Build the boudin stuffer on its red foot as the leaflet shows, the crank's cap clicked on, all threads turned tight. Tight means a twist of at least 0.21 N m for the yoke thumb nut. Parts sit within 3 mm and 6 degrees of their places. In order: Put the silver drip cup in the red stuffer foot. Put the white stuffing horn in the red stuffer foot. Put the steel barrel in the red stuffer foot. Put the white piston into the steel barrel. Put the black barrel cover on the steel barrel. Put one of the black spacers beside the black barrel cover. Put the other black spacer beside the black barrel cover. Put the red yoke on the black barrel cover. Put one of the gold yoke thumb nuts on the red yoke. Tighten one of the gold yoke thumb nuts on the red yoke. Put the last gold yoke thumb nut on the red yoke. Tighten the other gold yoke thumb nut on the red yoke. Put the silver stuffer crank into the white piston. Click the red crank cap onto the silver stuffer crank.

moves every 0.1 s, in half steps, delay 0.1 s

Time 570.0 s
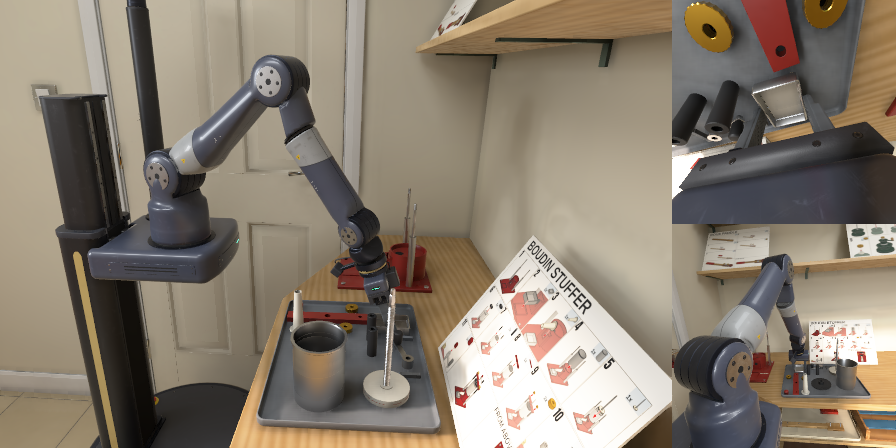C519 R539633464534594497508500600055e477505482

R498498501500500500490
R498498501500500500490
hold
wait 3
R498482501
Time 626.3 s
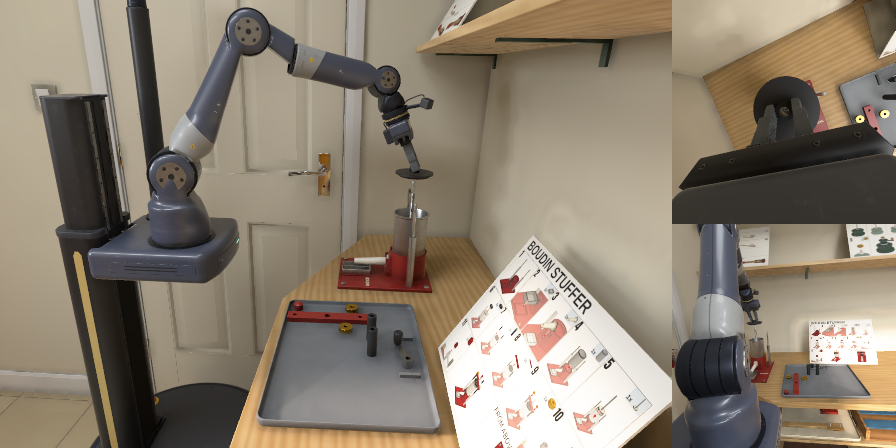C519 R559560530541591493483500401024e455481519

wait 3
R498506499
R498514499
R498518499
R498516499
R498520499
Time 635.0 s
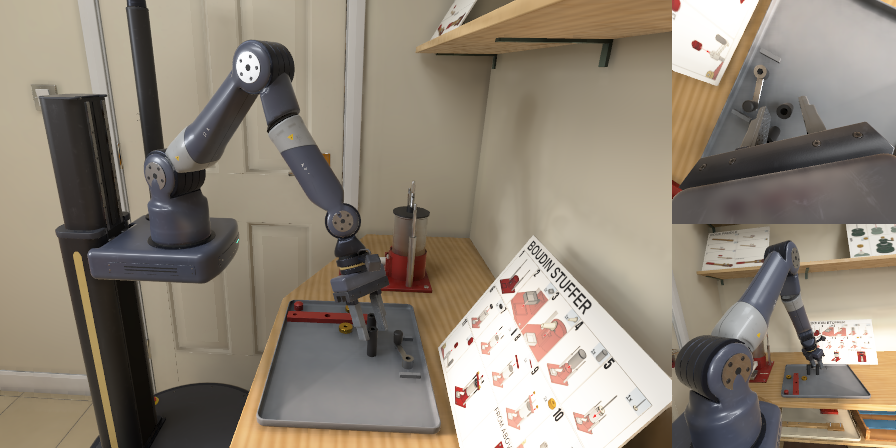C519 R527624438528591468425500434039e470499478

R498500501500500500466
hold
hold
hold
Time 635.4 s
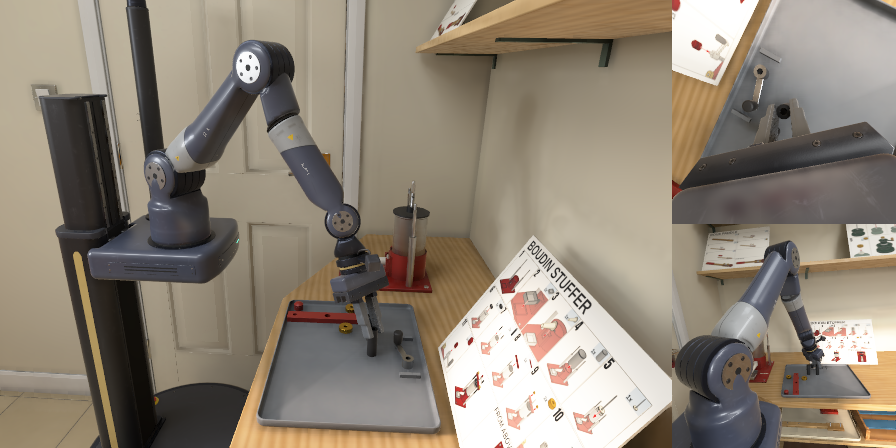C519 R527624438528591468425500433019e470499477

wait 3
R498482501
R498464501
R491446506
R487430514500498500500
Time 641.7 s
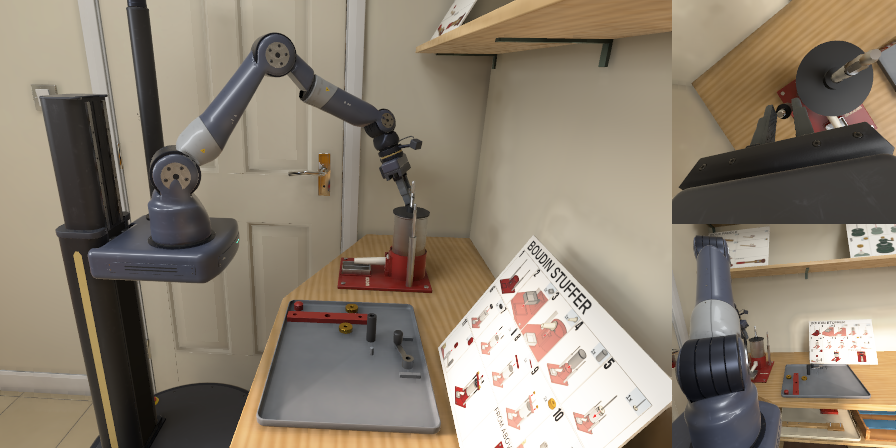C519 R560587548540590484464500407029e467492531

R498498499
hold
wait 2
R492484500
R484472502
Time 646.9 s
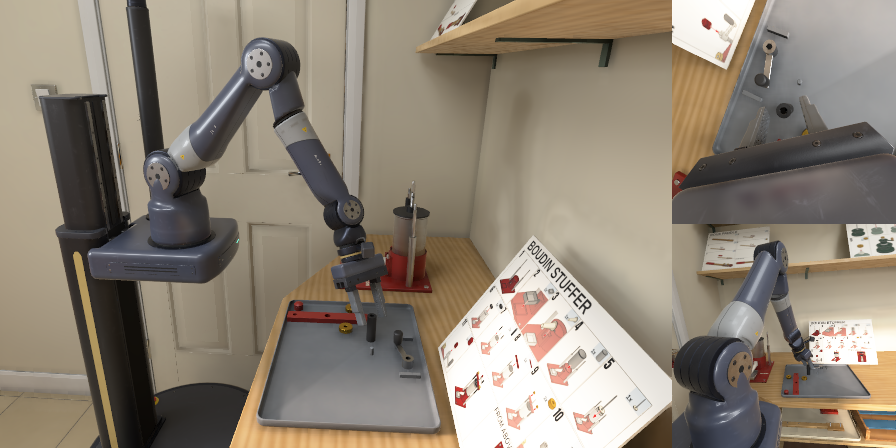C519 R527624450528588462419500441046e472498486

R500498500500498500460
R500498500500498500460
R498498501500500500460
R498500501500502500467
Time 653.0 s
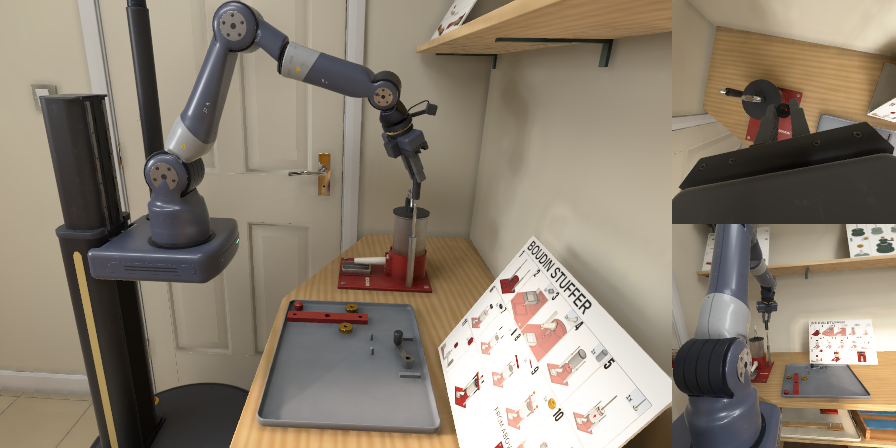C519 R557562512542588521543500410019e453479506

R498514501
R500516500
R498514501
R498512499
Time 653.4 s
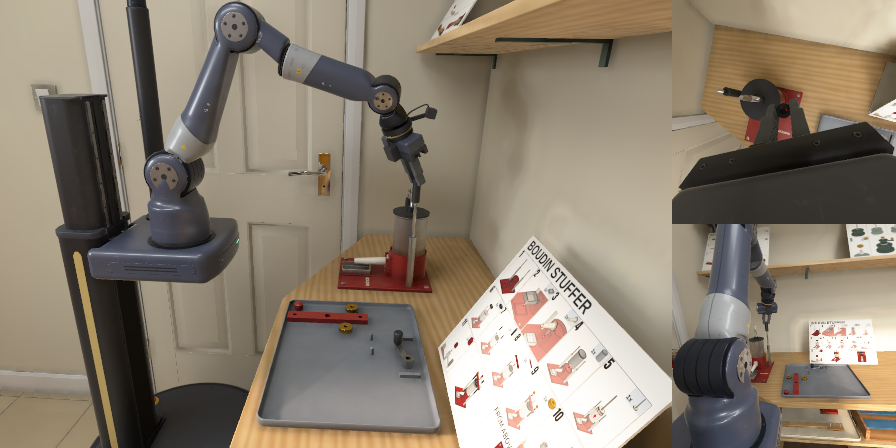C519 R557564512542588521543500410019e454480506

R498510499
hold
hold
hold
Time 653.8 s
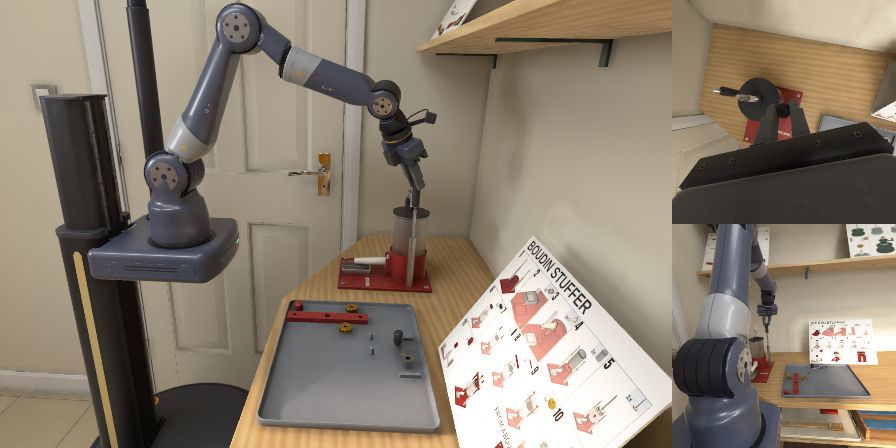C519 R557567512542588521543500410019e455480506

R498514499
R498530499
R499548498
R498566499500500500500
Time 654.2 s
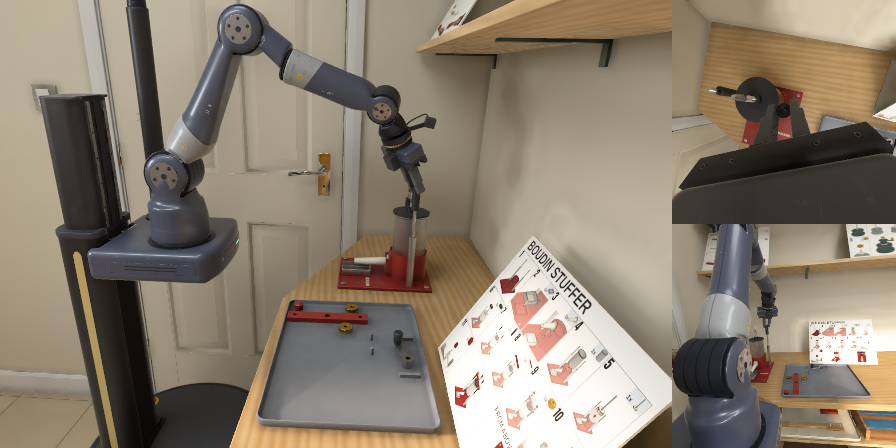C519 R557569512543588521543500410019e456481506

R498590499
R500566500
R498542501
R498524501500500500511
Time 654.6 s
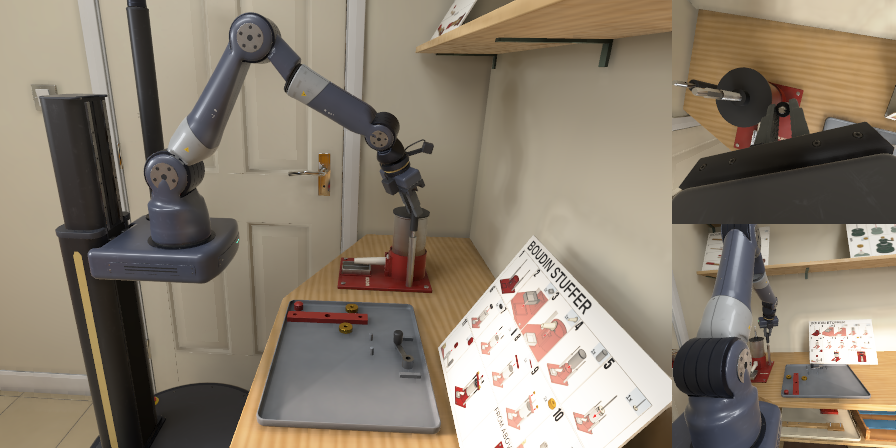C519 R557585512542588521543501410018e462485505

R499512498
hold
R498498499
hold
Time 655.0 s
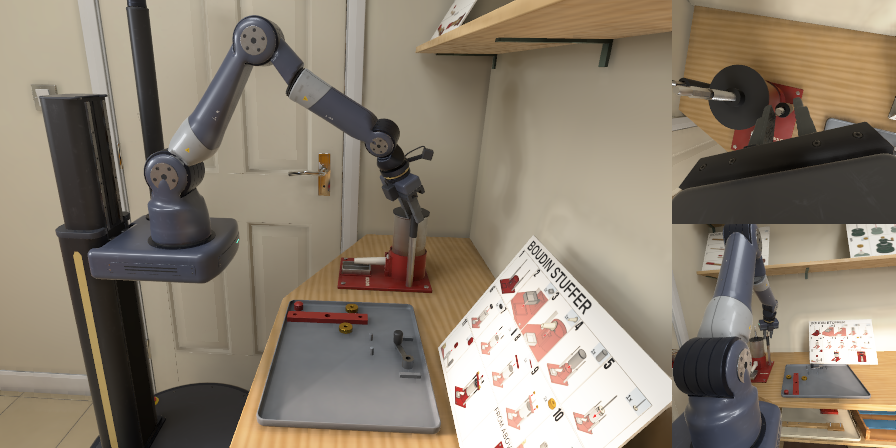C519 R557587512542588521543501410029e464486505

hold
hold
R493484496
R483472492
R466466480500504500500
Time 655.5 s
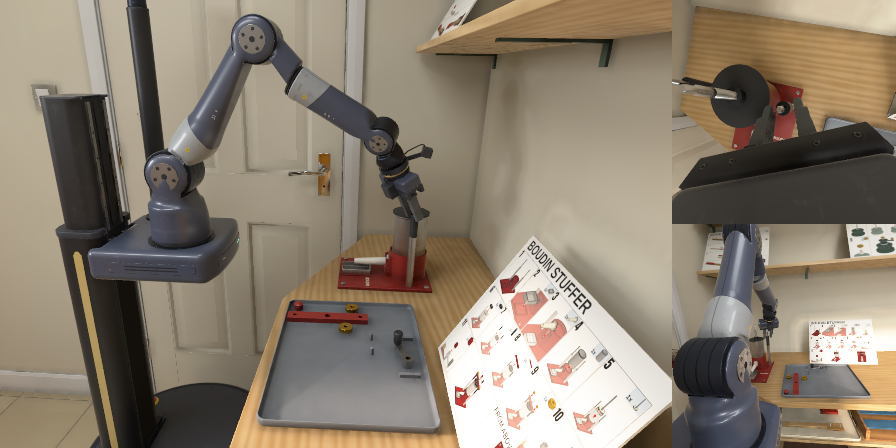C519 R557585511542588521543501410029e463485505

R448474468501506502500
R427488451499510504500
R409508438500516506525
R403528431500520508500
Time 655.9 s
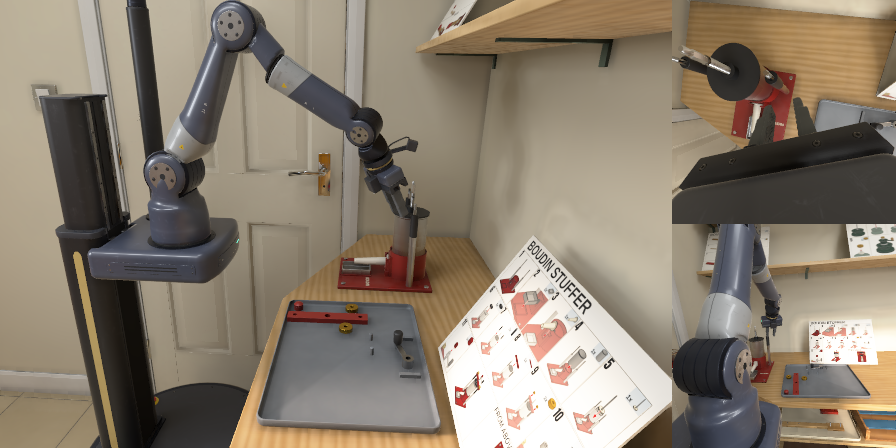C519 R544581503542589518538501407029e453479503

R400542430498524509500
R405556432496526509500
R410562435498526509500
R414572436498526509500
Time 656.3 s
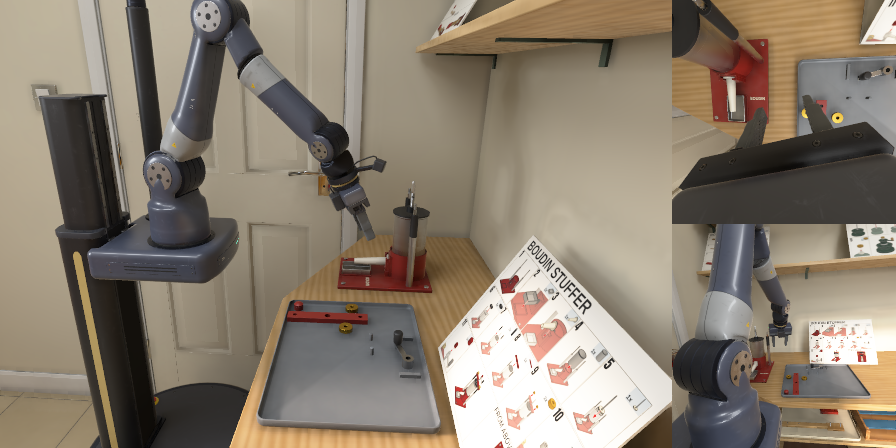C519 R523591488539592510520502402054e445476500

R417578438498526507500
R422582442496524507500
R430582448495520505500
R445578459497514505500
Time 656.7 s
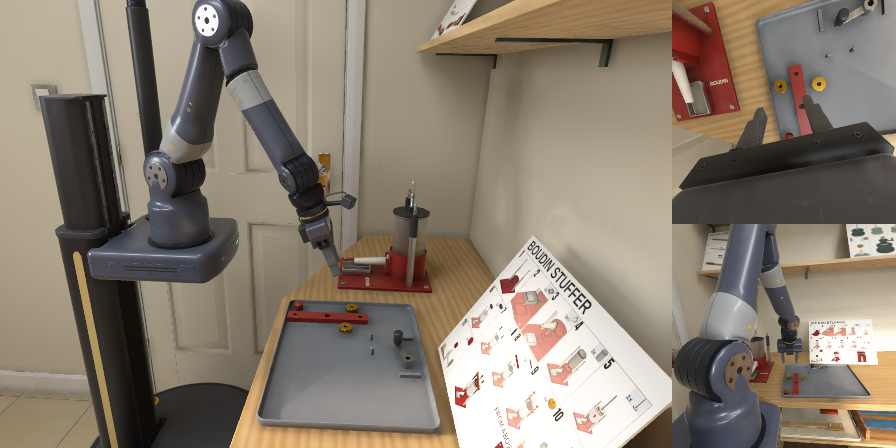C519 R506608475535594502502501400054e448478492

R460568467499510502500
R481554482
R497540495
R502520499
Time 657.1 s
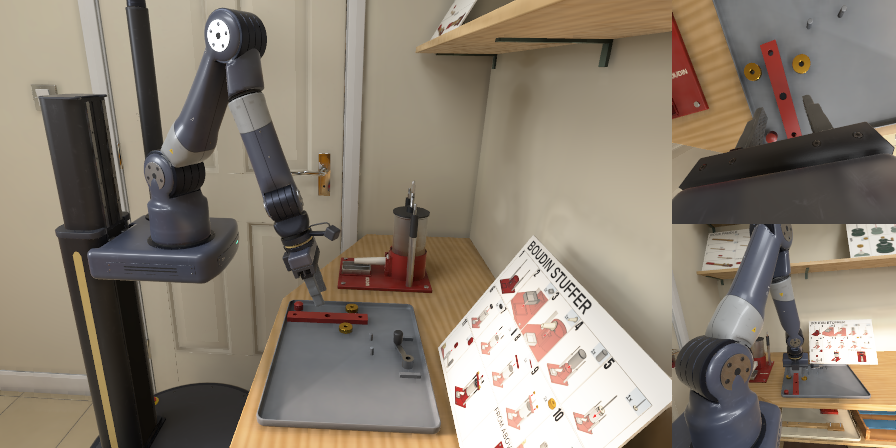C519 R500622469534594499496501400054e456485483

hold
hold
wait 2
R501498502
R502500501
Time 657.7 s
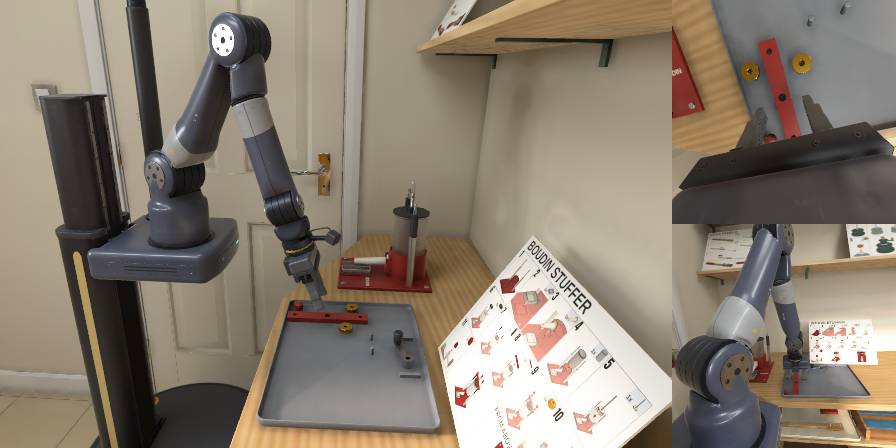C519 R500624469534594499496500400054e458487482

R502500501
hold
hold
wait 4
R502510501501500502500
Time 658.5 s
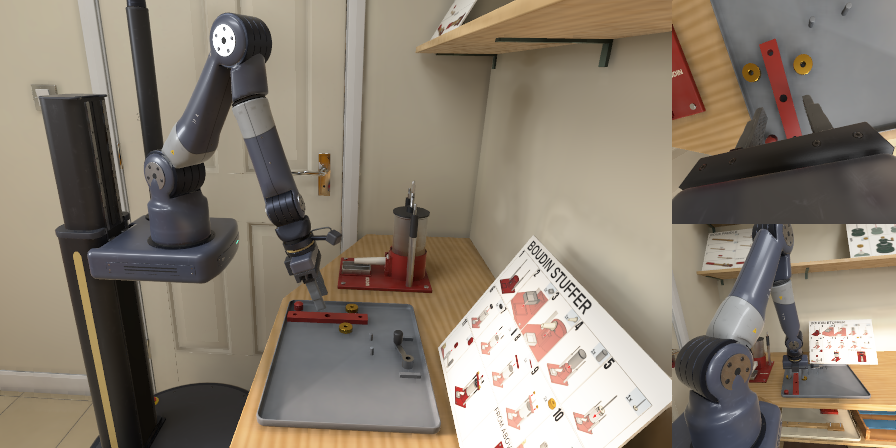C519 R501624470534594499496500400054e459487482

R507524502
R513538503
R515542502
R513536501
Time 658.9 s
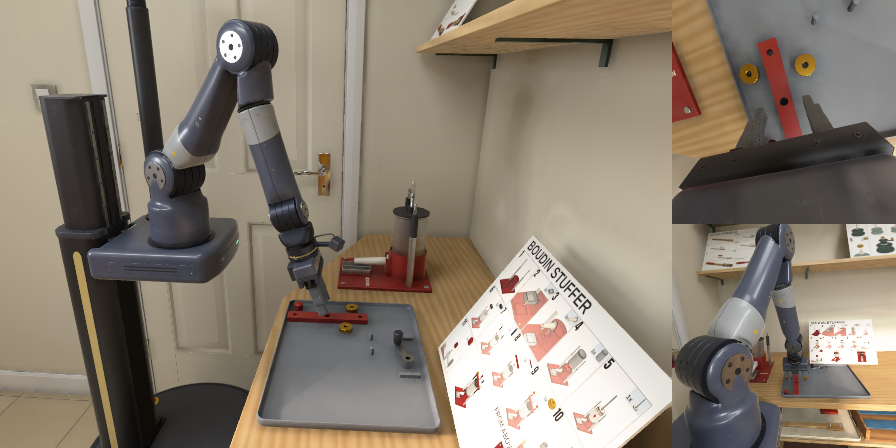C519 R503628470534594499496501400054e463491481

R508524498
R502510499
R500502500
hold
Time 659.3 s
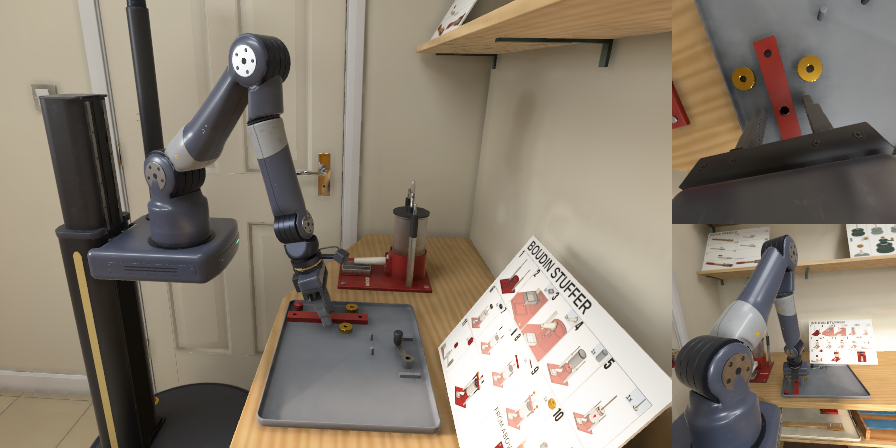C519 R505634470534594499496501400054e468496479

R500498500498500501460
R500498500498500501460
R498498501500500500460
R498500501500500500460
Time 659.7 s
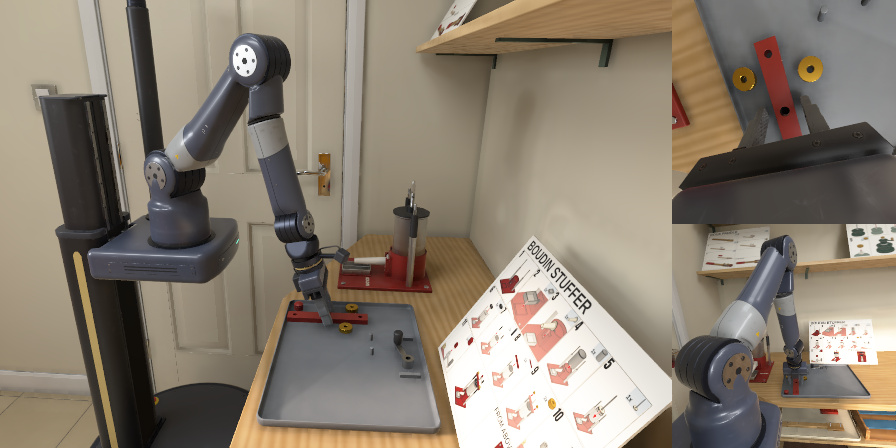C519 R505634470533594498496500400044e468496480

R498500501500500500465
hold
hold
hold
R500484500
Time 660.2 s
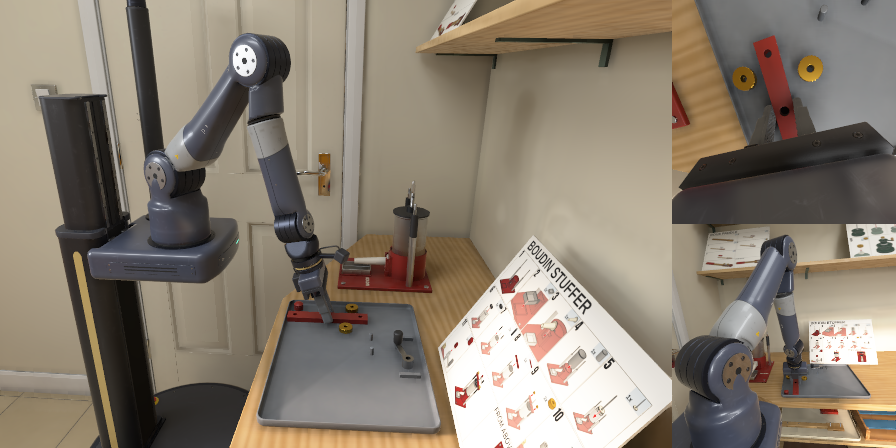C519 R505634470533594498496500400028e468496480

R502468499
R511462501500494500500
R520462505500490500500
R524462506501488502500
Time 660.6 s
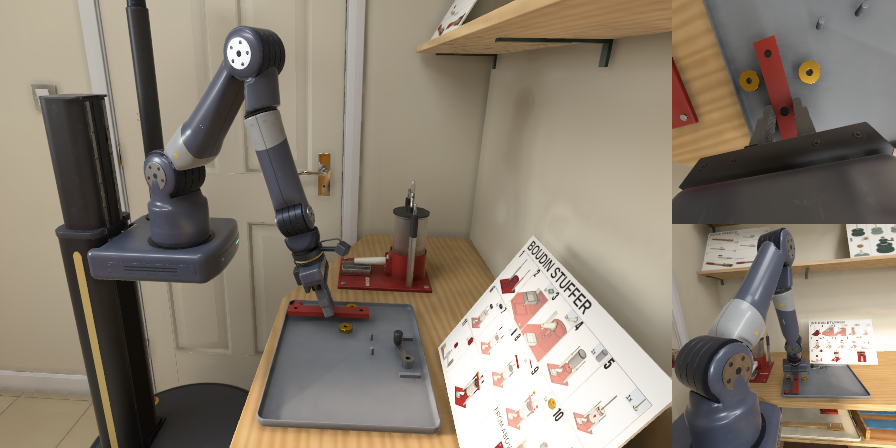C519 R506629470533594499498500400028e465492481

R524464504499488502500
R530452511499480502500
R544422523497466505500
R549402536496452507500
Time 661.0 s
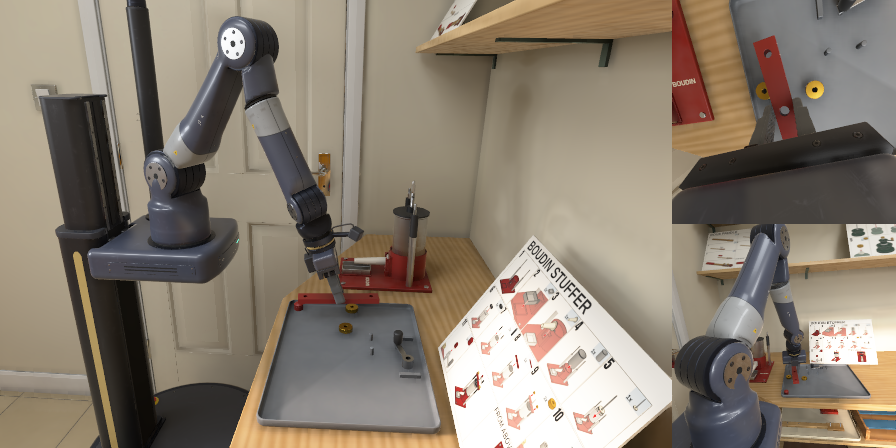C519 R510622472532595501507499400028e461488486

R545394550496442509500
R538398564500436508500
R533400576502432506500
R531404585503430503500
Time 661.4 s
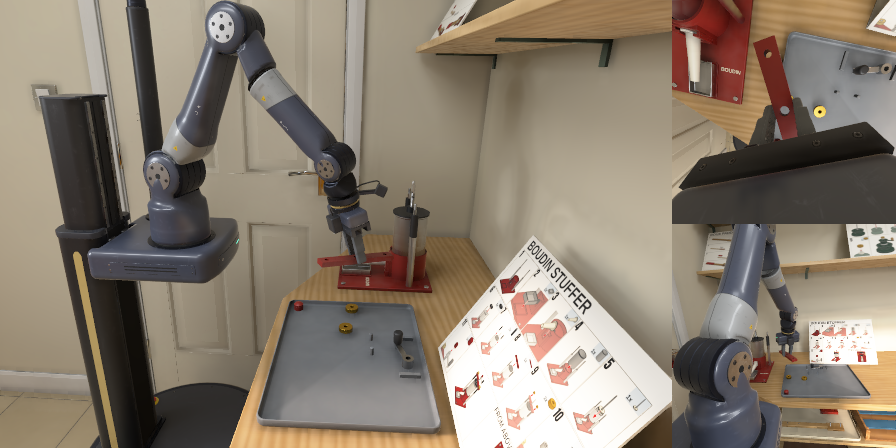C519 R521599482522597511548499412028e453480495

R532412589506430500500
R539418591508432500500
R547424589508436498500
R559428588509440495500
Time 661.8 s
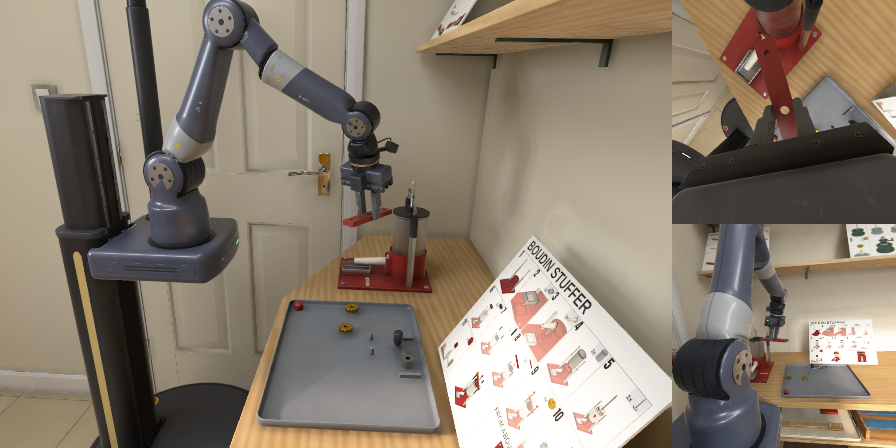C519 R529580501512597523585502448028e451478502

R568436581511448495500
R576444575509458495500
R578454568507470496500
R571464557505482497500
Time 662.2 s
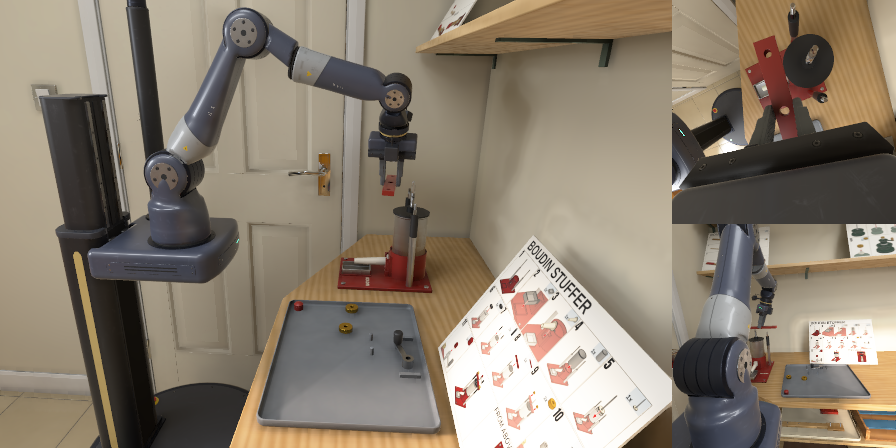C519 R543565520503595532599501486028e460484506

R563474547
R544490534
R524508518
R508514506
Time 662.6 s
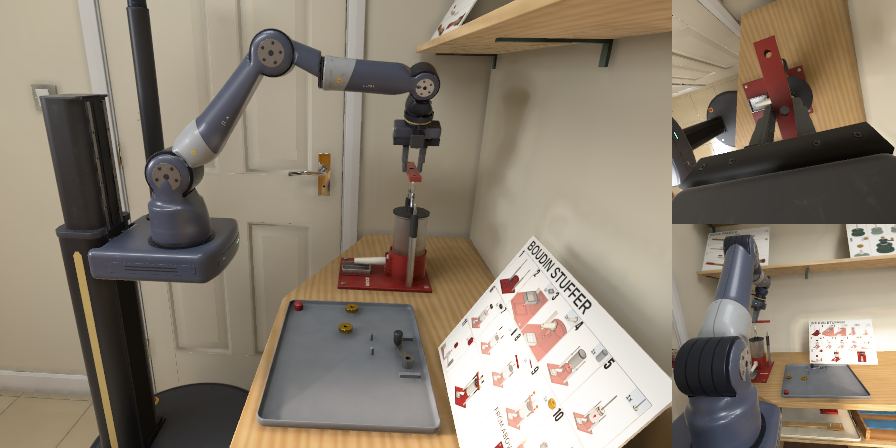C519 R556560530501594534600501494028e471492510

R500506500
R498500499500500500500
hold
hold
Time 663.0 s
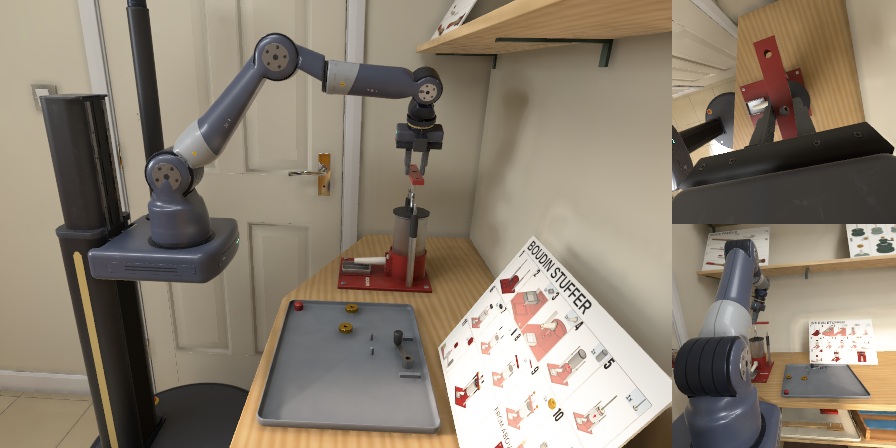C519 R558563531502594534600501494028e473494510

hold
hold
R497498497
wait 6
R496506499
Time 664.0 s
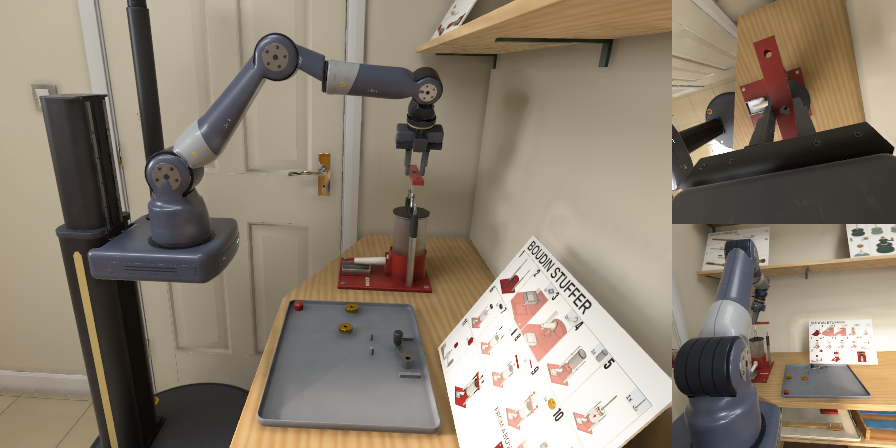C519 R558563531502594534600501494028e473494510

R495514497
R498516499
R499516498
R498524499
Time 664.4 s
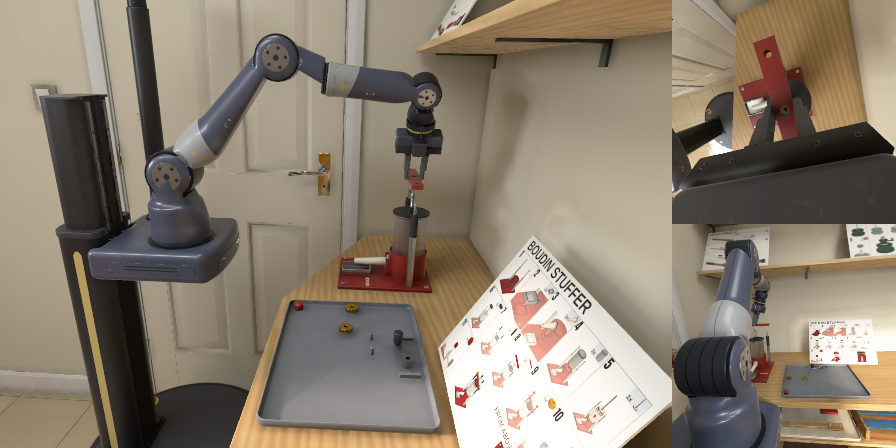C519 R558566531502594534600501494028e473494510

R496532499
R498528499
R498518499
R498514499
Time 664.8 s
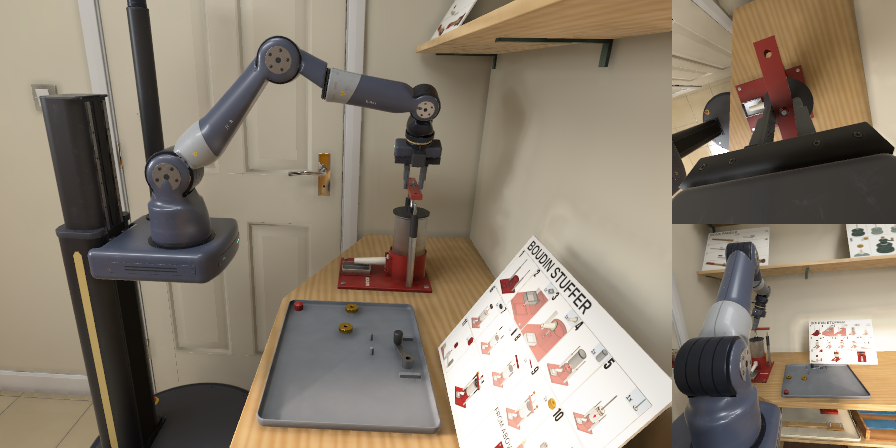C519 R557572531501594534600501494028e474495510

R498512501
R496514501
hold
hold
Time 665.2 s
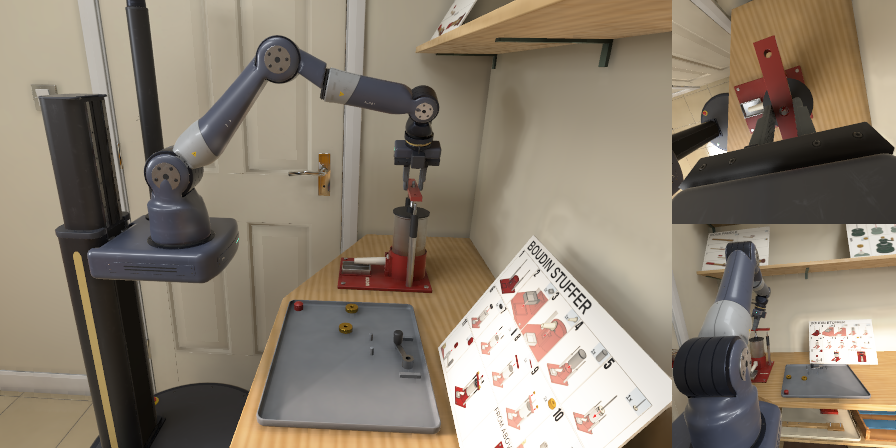C519 R557573531503594534600499494028e474495510

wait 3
R498504499
R498498499
hold
R498502501500498500500
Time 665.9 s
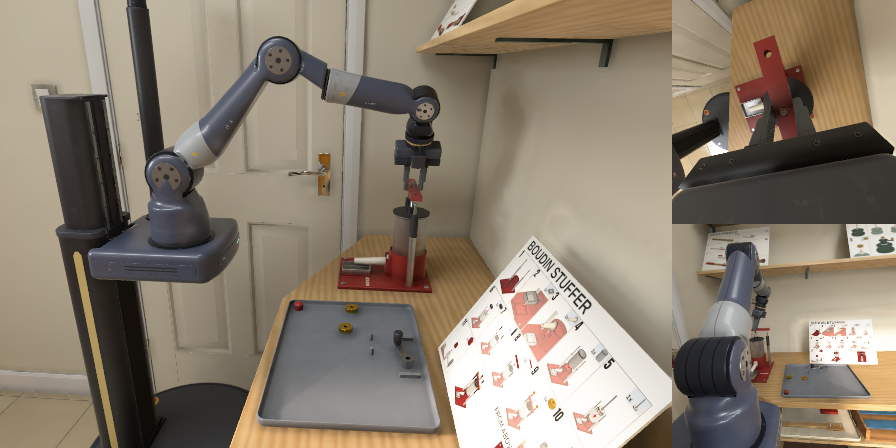C519 R557573531502594534600500494028e474495510

R498508501
R496512501
R496514501
hold
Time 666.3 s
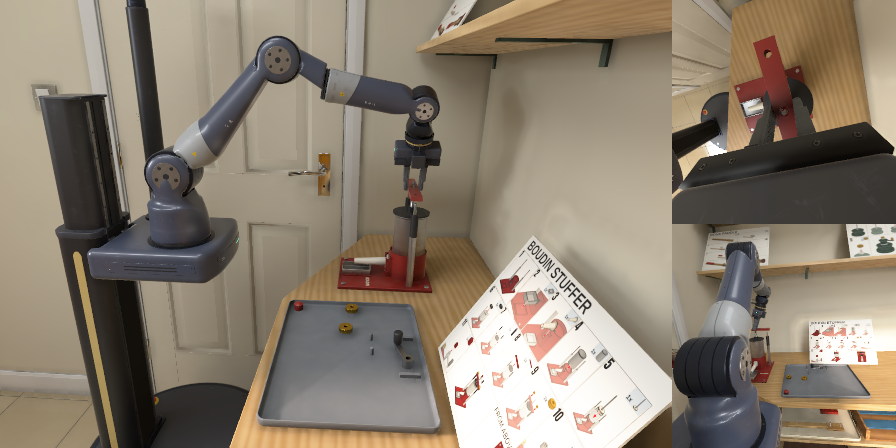C519 R557573531502594534600499494028e474495510

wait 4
R498504501
R498498499
hold
R498502501
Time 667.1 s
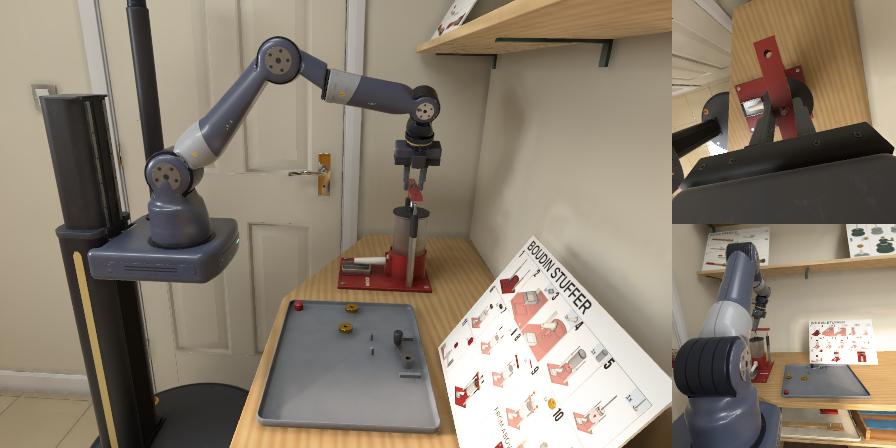C519 R557573531502594534600500495028e474495510

R498508501
R498514501
hold
hold
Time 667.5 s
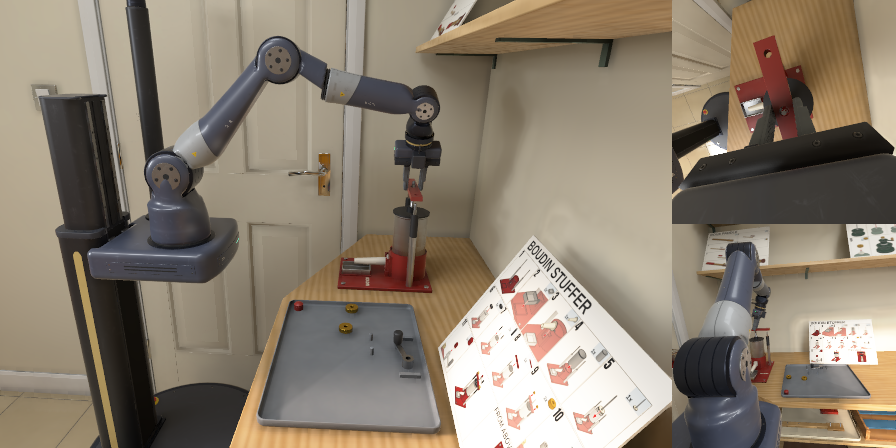C519 R557573531502594534600500495028e474495510

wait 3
R498504501
R498498501
hold
R498502501
